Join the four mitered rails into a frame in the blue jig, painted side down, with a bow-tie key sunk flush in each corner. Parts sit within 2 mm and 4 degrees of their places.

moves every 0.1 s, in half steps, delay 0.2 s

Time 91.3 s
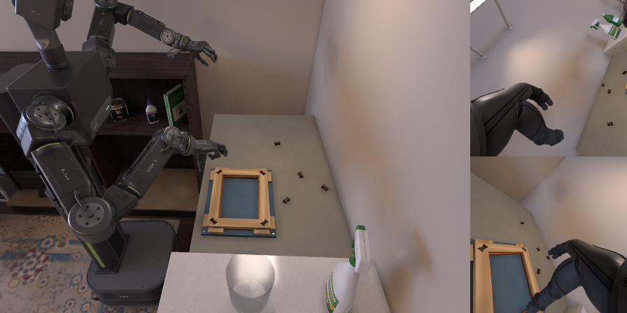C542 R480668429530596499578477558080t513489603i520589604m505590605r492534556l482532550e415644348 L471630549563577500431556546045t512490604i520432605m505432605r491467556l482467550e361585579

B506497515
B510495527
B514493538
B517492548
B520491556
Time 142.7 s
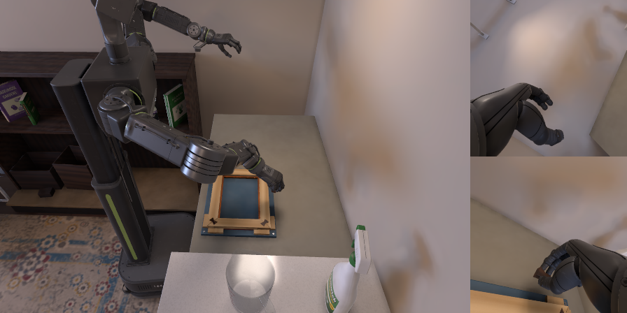C542 R535699426519598501592483465008t513527604i520547605m505548605r491536547l482535543e474619376 L498630573563578506427556540045t512490604i520432605m505432605r491467556l482467550e377585591

R403480462486456490500e426514428
R403486460486456496500e420512432
R403494460486456504500e417508440
R405498462486456508500t500512496r500501500e417500446
R405506462488456514500e417498454
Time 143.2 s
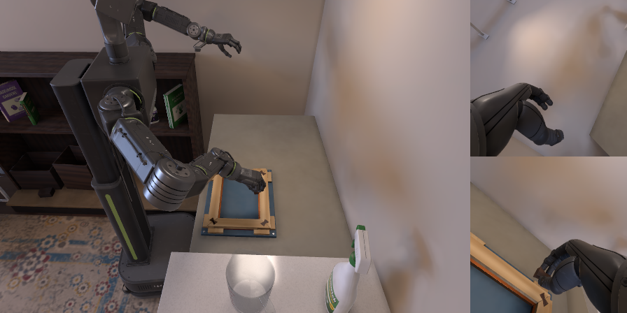C542 R517693418527596500596473496008t513527604i520547605m505548605r491536547l482535543e457620357 L498630573563578506427556540045t512490604i520432605m505432605r491467556l482467550e378585591

R409512462490456516500e421498464
R413518462492456520500
R415524464494456520500
R419530466495456522500
R423538468498456520500
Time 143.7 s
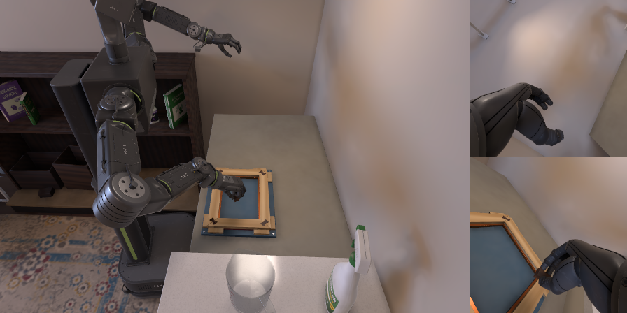C542 R498694411517598499594484529008t512527604i520547605m505548605r491536547l482535543e434620345 L498630573563578506427556540045t512490604i520432605m505432605r491467556l482467550e378585591

R429546470500456518500
R435554472502456516500
R445558477502458512500
R456558483502462508500
R472544491
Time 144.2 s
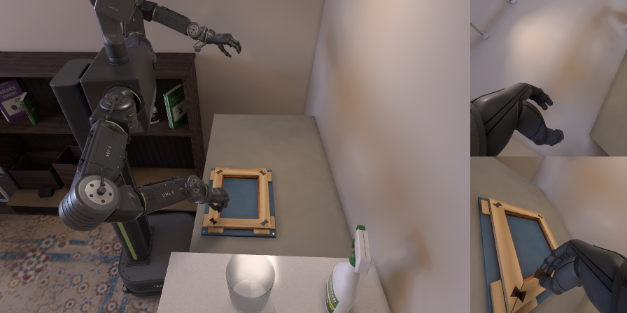C542 R483703405504600501582496557008t512527604i520547605m505548605r491536547l482535543e418619342 L498630573563578506427556540045t512490604i520432605m505432605r491467556l482467550e378585591

R484526498500488502500
hold
hold
hold
hold
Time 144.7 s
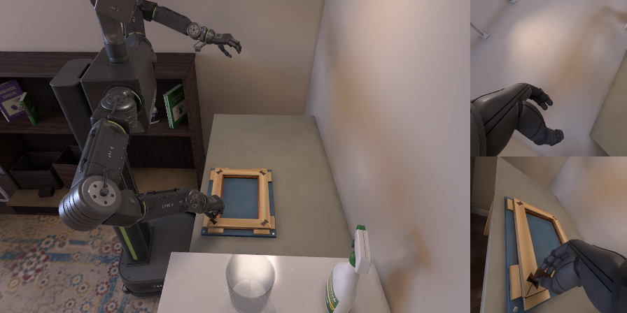C542 R479709403501600502573498568008t512527604i520547605m505548605r491536547l482535543e419619342 L498630573563578507427556540045t512490604i520432605m505432605r491467556l482467550e378585591

R496514500500502500500
R496524500498504500500
R496532500
R494532502
R494528502
R494522502
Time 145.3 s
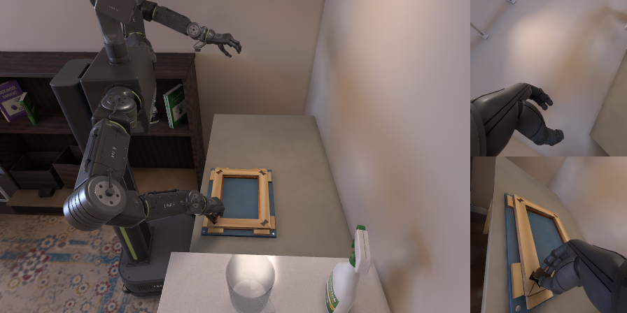C542 R479712403501600501574498567008t512527604i520547605m505548605r491536547l482535543e421619342 L498630573563578507427556540045t512490604i520432605m505432605r491467556l482467550e378585591

R494518502
R494516502
R494516502
R494514502
R494512502
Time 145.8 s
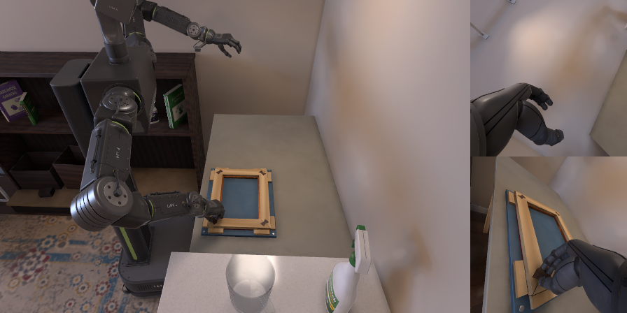C542 R479715403501600501574498567008t512527604i520547605m505548605r491536547l482535543e424620343 L498630573563578507427556540045t512490604i520432605m505432605r491467556l482467550e378585591

hold
hold
hold
Rt501509498i499497499m500495498
Rt500503499i500499499m500498499
Rt500499500i500501500m500501500
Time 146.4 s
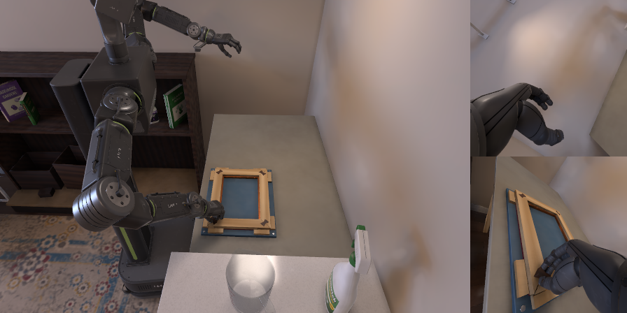C542 R479716403501600501574499567008t512527604i520548605m505548605r491536547l482535543e425621343 L498630573563578507427556540045t512490604i520432605m505432605r491467556l482467550e378585591

Rt500499500i500501500m500501500
Rt500498500i500502500m500502500
Rt500498500i500503500m500502500
Rt500497500m500503500
Rt500499500i500504500m500504500r500499502l500499502
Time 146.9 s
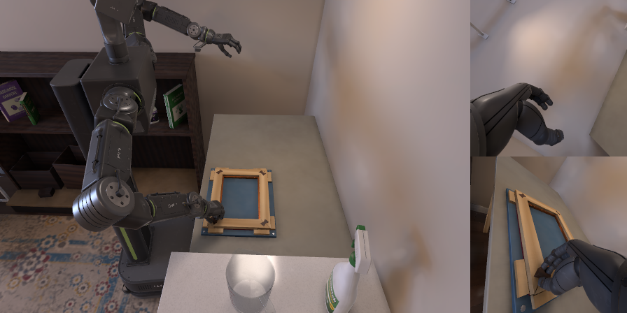C542 R479716403501600501574499567012t512525604i520549605m505550606r491536547l482535543e425621343 L498630573563578507427556540045t512490604i520432605m505432605r491467556l482467550e378585591

R494504502i500504500m500504500l501498503
R496498502t501499500i500504500m500504500r500498505l501498505
R498490504r500499504
R506490510r500500503
R510496514r500500503l500500502
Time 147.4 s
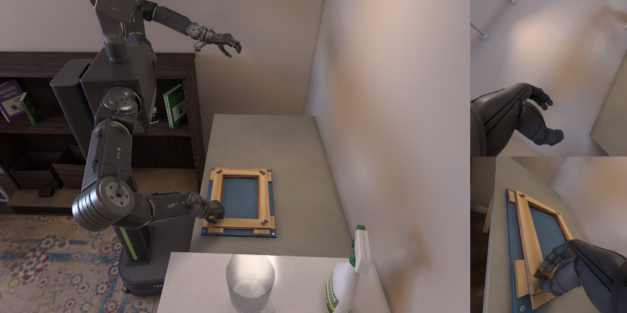C542 R479716403501600501574499567019t512523604i520555605m505555606r491535550l482533546e424621343 L498630573563578507427556540045t512490604i520432605m505432605r491467556l482467550e378585591

R510510514r500500502
R506520512
R500524506r500500501l500500501
R496524504
hold
